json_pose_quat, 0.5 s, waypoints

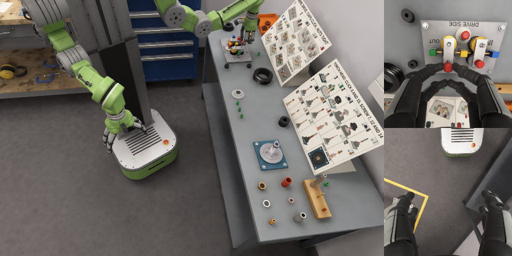R 430 -159 974, 0 0 -100, 0 100 0, 126, tips 18 -74 147, 18 74 147, -18 74 147, -18 -74 147. L 160 689 893, 1 -1 -100, -89 45 -1, 12, tips 19 14 147, 18 -14 147, -18 -6 144, -18 6 144. Base. Camera 950 -231 1761, -45 32 -83, 56 83 2
{"right": {"position": [0.430, -0.159, 0.974], "rotation": [0.002, 0.001, -1.000, -0.002], "gripper": 0.126, "thumb": [0.018, -0.074, 0.147], "index": [0.018, 0.074, 0.147], "middle": [-0.018, 0.074, 0.147], "ring": [-0.018, -0.074, 0.147]}, "left": {"position": [0.160, 0.689, 0.893], "rotation": [0.002, -0.525, 0.851, -0.005], "gripper": 0.012, "thumb": [0.019, 0.014, 0.147], "index": [0.018, -0.014, 0.147], "middle": [-0.018, -0.006, 0.144], "ring": [-0.018, 0.006, 0.144]}, "base": [0.000, 0.000, 0.000]}

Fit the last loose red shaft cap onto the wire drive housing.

{"left": {"position": [0.161, 0.689, 0.885], "rotation": [0.002, -0.524, 0.852, 0.000], "gripper": 0.000, "thumb": [0.019, 0.009, 0.145], "index": [0.018, -0.007, 0.145], "middle": [-0.018, -0.008, 0.145], "ring": [-0.018, 0.007, 0.144]}}
